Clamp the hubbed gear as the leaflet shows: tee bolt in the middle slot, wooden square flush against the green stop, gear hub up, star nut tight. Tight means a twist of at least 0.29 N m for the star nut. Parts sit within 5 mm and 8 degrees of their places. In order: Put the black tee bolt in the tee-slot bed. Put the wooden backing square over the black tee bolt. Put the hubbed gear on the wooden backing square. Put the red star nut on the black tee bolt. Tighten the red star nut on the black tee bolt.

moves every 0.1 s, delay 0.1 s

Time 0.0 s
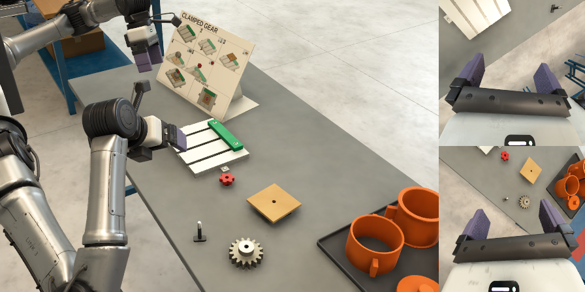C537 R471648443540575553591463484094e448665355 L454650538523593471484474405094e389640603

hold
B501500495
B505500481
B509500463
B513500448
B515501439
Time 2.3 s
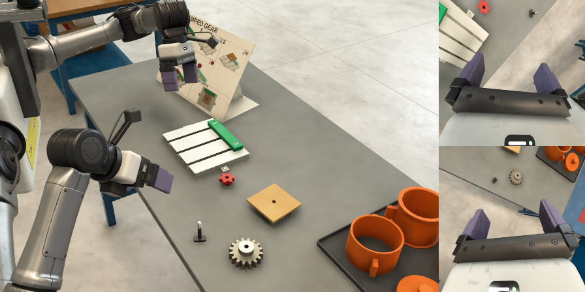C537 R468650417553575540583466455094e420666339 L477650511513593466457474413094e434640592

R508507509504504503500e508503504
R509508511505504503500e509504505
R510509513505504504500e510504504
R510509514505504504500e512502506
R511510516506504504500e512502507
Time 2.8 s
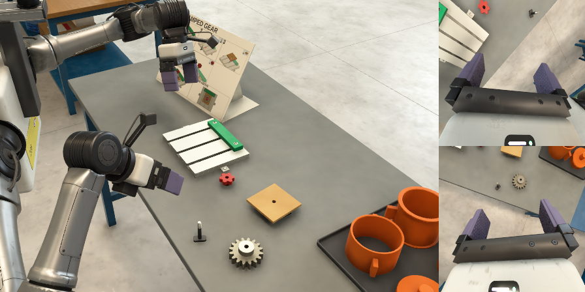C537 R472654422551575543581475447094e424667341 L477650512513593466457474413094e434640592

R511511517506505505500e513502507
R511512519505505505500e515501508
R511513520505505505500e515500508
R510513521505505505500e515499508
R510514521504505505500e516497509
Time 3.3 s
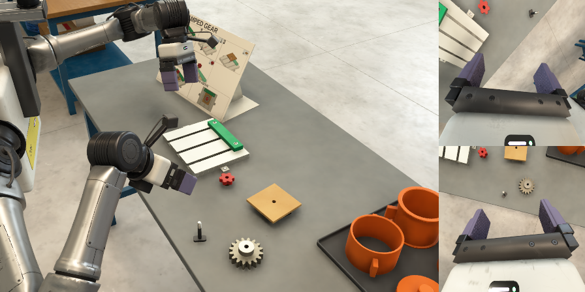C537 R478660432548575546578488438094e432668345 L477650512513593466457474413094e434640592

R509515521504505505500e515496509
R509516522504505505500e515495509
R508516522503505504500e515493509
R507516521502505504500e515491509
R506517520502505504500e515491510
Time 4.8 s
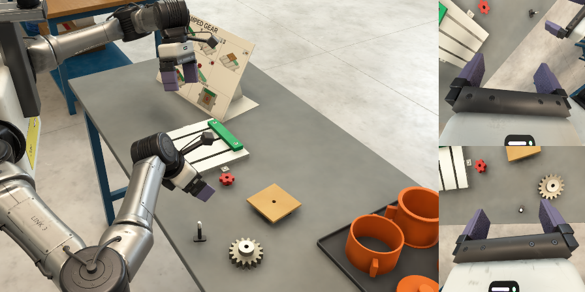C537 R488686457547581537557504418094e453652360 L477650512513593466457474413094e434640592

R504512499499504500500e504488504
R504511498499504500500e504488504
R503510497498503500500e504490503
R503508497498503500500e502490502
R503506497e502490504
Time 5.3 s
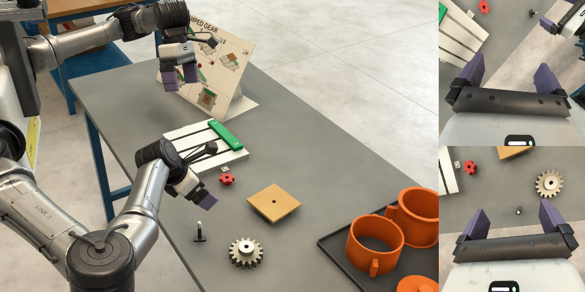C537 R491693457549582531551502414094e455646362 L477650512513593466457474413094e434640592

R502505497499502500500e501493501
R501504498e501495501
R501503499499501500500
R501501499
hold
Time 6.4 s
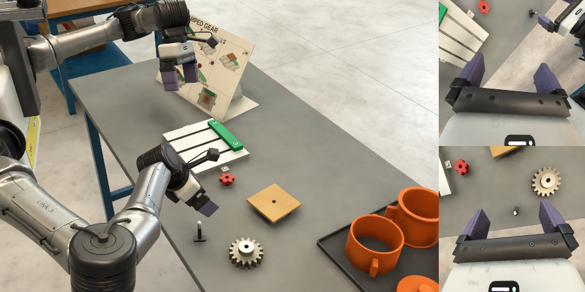C537 R491697455550582527548500412093e456643363 L477650512513593466457474413094e434640592

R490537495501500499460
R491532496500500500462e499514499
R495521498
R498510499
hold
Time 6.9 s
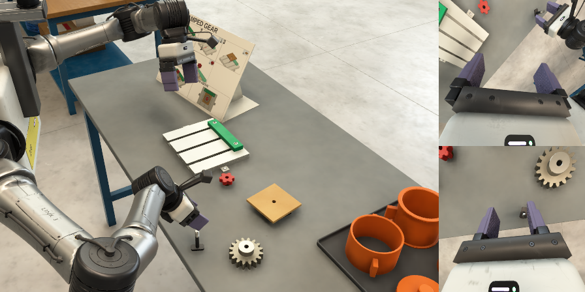C537 R488712453550582528548500412048e455651362 L477650512513593466457474413094e434640592

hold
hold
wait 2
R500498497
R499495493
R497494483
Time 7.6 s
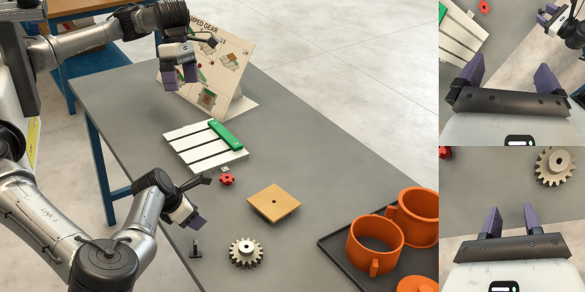C537 R487712452550582528548500412042e455652362 L477650512513593466457474413094e434640592

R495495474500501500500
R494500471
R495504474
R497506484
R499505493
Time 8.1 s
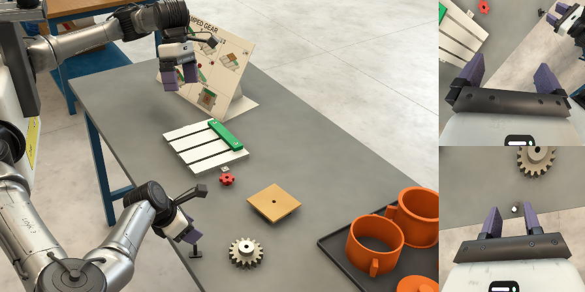C537 R485711440551582527547500412042e444651351 L477650511513593466457474413094e434640592

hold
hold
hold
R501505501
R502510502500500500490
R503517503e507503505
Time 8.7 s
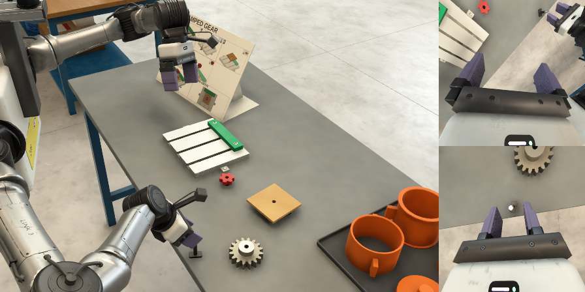C537 R485713439551582527547500412042e443652350 L477650511513593466457474413094e434640592

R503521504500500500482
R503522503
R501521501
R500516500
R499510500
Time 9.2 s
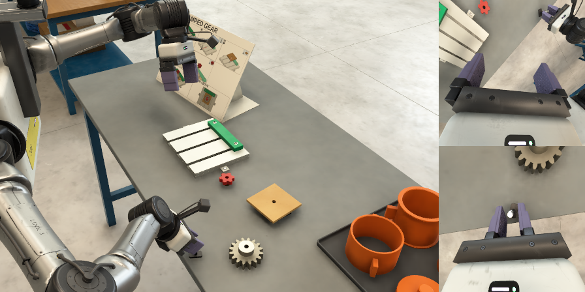C537 R486723440551582527547500412024e446655353 L477650512513593466457474413094e434640592

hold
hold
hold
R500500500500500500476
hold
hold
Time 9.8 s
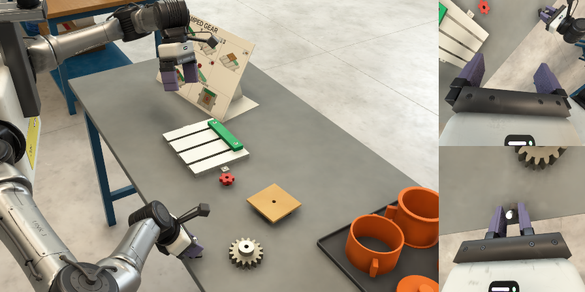C537 R486726440551582527547500412024e447657354 L477650512513593466457474413094e434640592

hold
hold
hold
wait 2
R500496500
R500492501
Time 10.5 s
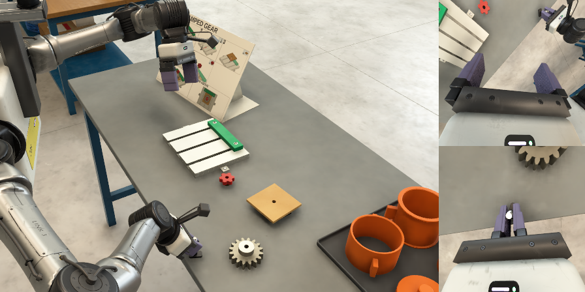C537 R486726440551582527547500412009e447657354 L477650512513593466457474413094e434640592

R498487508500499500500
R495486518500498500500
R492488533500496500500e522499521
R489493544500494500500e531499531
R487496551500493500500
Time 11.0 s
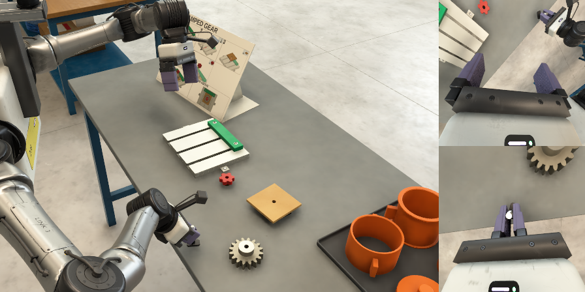C537 R484720448550582529550500413009e451656358 L477650511513593466457474413094e434640592

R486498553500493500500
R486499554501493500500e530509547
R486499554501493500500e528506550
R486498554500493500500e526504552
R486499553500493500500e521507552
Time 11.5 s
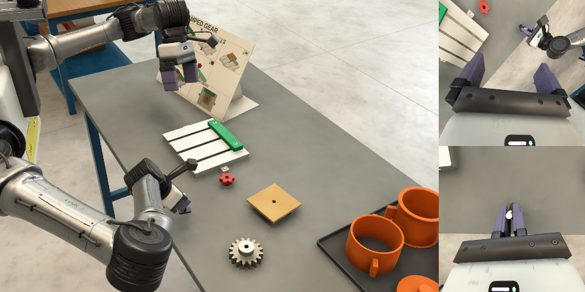C537 R477719476546582535561500421009e468659382 L477650511513593466457474413094e434640592

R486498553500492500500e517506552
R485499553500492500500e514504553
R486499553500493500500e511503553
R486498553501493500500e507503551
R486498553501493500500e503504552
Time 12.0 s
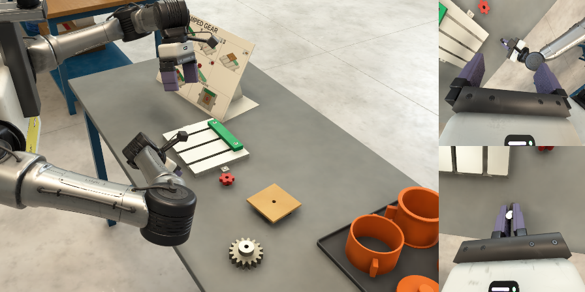C537 R469718504541582541571500429009e477661410 L477650512513593466457474413094e434640592

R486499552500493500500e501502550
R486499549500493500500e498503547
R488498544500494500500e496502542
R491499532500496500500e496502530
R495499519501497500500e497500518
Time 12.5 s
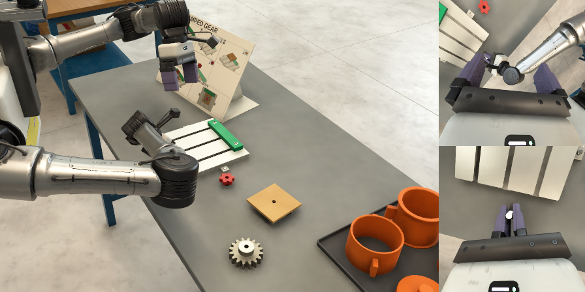C537 R462718531535582545579500439009e477663436 L477650512513593466457474413094e434640592

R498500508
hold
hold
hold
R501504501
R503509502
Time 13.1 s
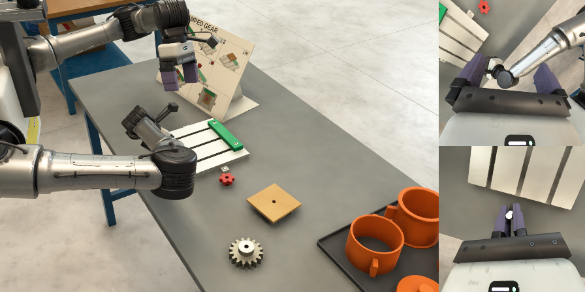C537 R460718536534582547581501441009e476663441 L477650512513593466457474413094e434640592

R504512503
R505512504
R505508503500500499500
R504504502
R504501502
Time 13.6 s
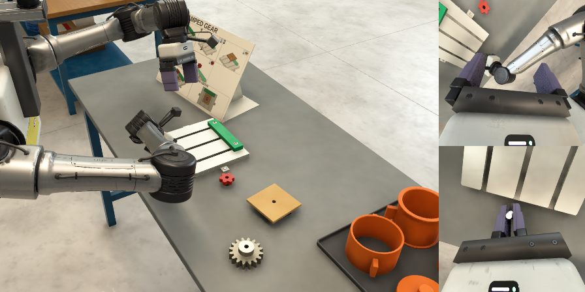C537 R463723538534581547581500441009e475666442 L477650512513593466457474413094e434640592

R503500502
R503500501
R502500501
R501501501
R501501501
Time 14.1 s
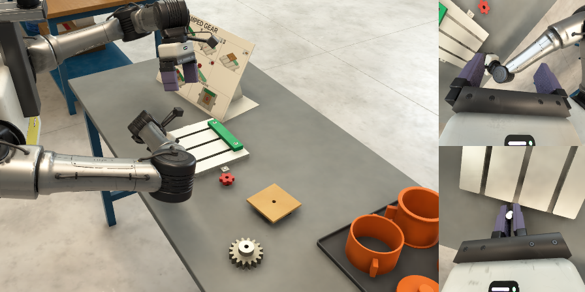C537 R464724539534581547581500441009e475666442 L477650512513593466457474413094e434640592

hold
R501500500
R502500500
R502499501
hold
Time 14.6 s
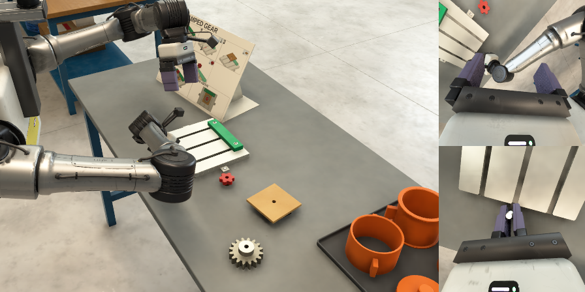C537 R465724539535581547581500441009e475667442 L477650512513593466457474413094e434640592

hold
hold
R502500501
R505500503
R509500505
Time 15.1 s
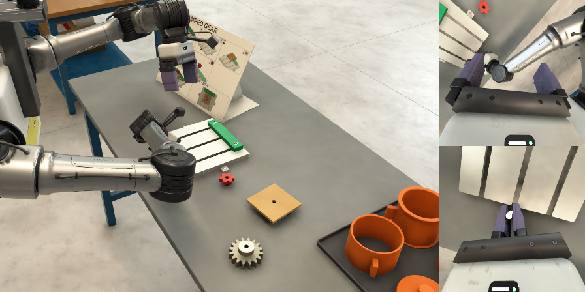C537 R465724539534581547581500441009e475666442 L477650511513593466457474413094e434640592

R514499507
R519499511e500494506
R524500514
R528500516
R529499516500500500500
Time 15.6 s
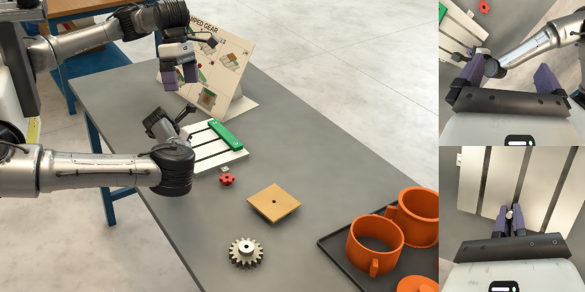C537 R475724545534582547581500441009e475665445 L477650512513593466457474413094e434640592

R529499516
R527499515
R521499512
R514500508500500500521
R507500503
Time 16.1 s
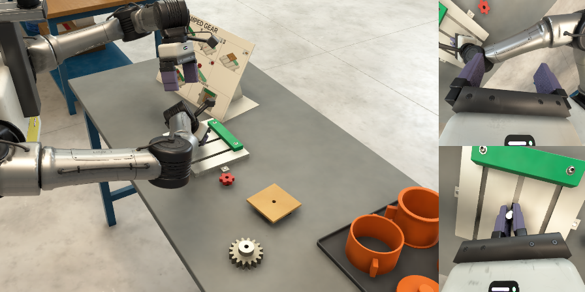C537 R488724553534582547581500441009e473665452 L477650512513593466457474413094e434640592

hold
hold
R500500500
hold
hold
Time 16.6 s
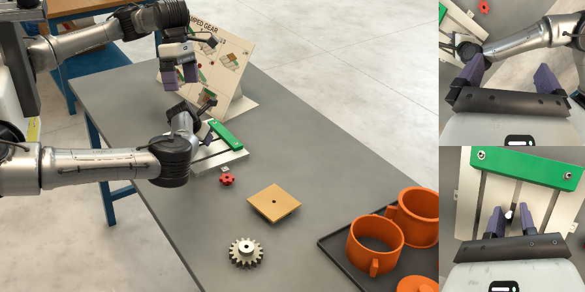C537 R490724553534582547581500441030e473665452 L477650512513593466457474413094e434640592

hold
R500496500e501494501
R499491500
R500481500
R501474499
R504471496
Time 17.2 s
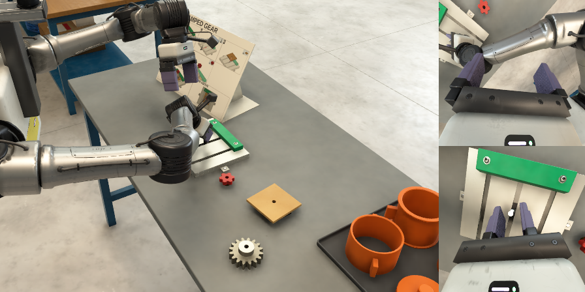C537 R489718553534582547581500441030e473661452 L477650512513593466457474413094e434640592

R508474490500501500500
R516482479499502500500
R523490469499503500500
R530497462500504500500e507494466
R533501459500504501500e506495464
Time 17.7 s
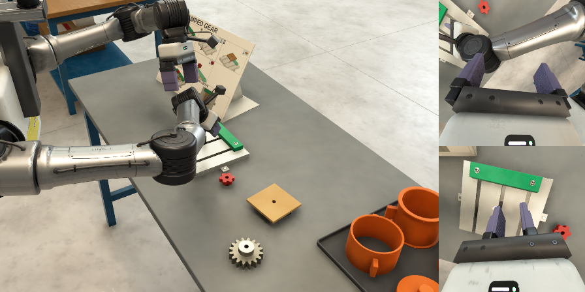C537 R497708543536582545579499438030e476655444 L477650512513593466457474413094e434640592

R533505457499504501500e504498463
R533507457499503500500e503500466 L500501500500500500492
R533506457500503500500 L502502499500499500500
R533506457500504501500 L505507499501497499481
R533505456499504501500 L512514497502493498500
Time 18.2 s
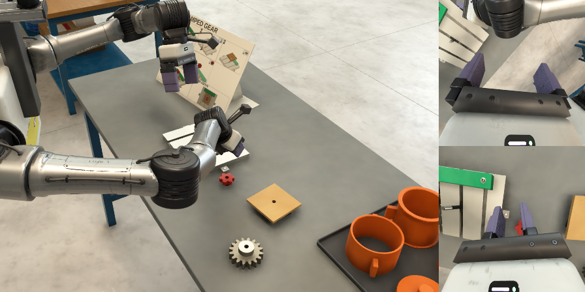C537 R515711520538582542574500433030e479654425 L478651511514593466458474413089e434640592

R534507457499504500500 L519524496503488497481
R534507457500504500500 L525531495504485496500
R533506456500504500500 L527535494505483496488
R533506456499504500500e497500479 L529537494505482496500
R533506457499504501500e497500483 L529537494505482495488
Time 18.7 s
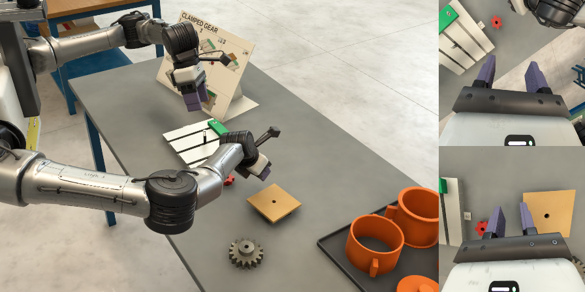C537 R533714497540583539569500428030e477656410 L489666509526594478480483404055e437644588

R533505458500504501500e497502485 L529537494505482495500
R533506457500504500500 L529537494505482495488
R532507458499504500500 L529537494505482495500
R530507461499503500500 L528536494504482495494
R524506470500503500500 L528537495504482495500
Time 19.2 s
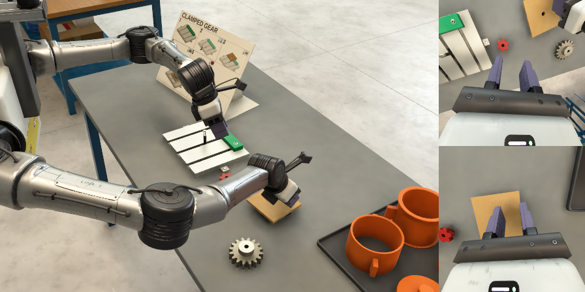C537 R551717475542584535564500423030e476657402 L505685506538592497511492401031e443651577

R517507478 L529537495505482495500
R508505489 L528537494505482495500
R503502496 L528536494505482495500
L527537495505482495500
L527536495505482495500
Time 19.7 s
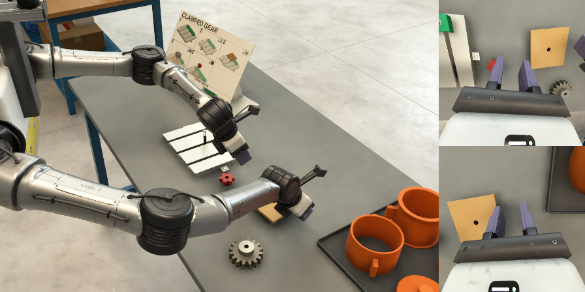C537 R557720467543584534562500422030e475660402 L520705503543588518543498410031e448659560

L523533495504484495500
L518527495504488496500
L511518497503492498500
L506510499501496499500
L503505500
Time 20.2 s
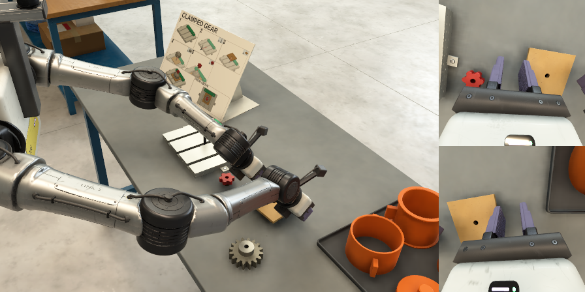C537 R557720467543584534562500422030e475660402 L529719501542584534562501421031e449667540

hold
hold
hold
R500503500 L500502500
R499506501 L500505500
R498509501500501500500 L500508499
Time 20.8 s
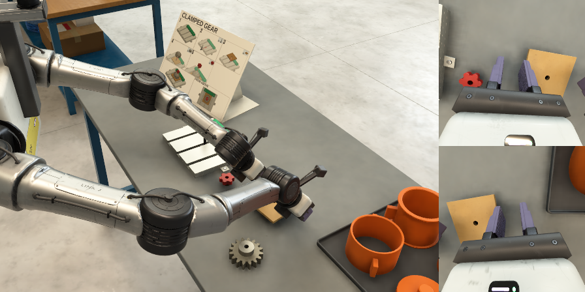C537 R557720467543584534562500422030e475660402 L530720501542584534562500422031e449668538

R498511501 L500509498
R498509502 L501508496
R498505503 L502506495
R497502504 L503503496
R497501504 L503500496
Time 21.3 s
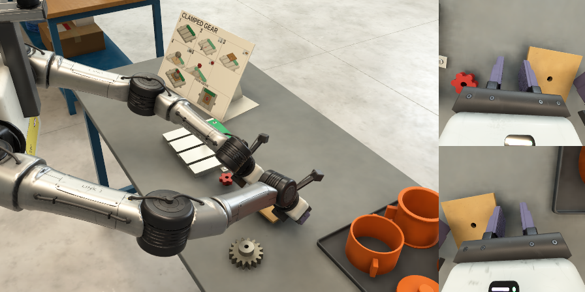C537 R556724468543584534562500421030e475662403 L530724500542584534562500422031e448670535

R498500504 L502499497
R498498503 L502497497
R498492503 L501491497
R498486503 L501485497
R499485503 L501485498
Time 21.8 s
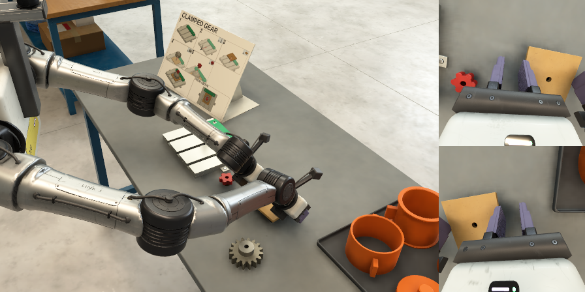C537 R555722468544584533561499421028e475662402 L531722499542584534562501422029e449669533

R498488503 L501487498
R498493503
hold
L501499497
hold
R498499504 L500498498
